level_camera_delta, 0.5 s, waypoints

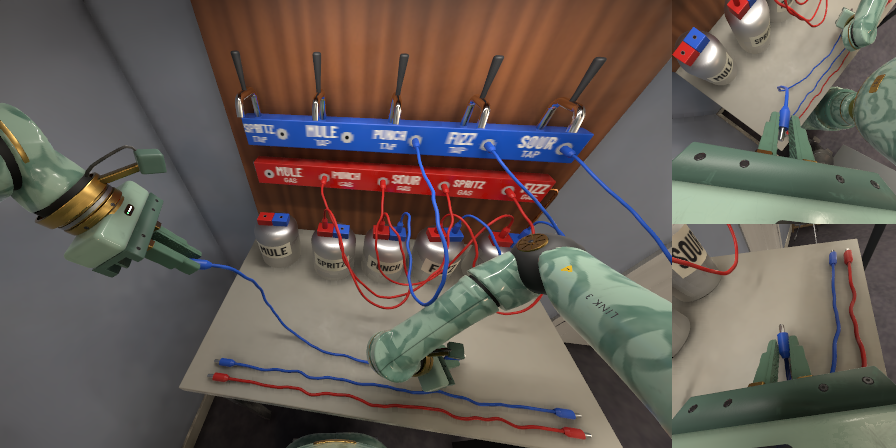R 262 578 159, 78 61 14, 17 0 -98, 16. L -226 280 210, 38 91 13, 32 0 -95, 15. Base. Camera 615, 0 69 72, 100 0 0

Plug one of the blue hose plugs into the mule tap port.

R619491466499512500485 L505643507494490516485 B500500500
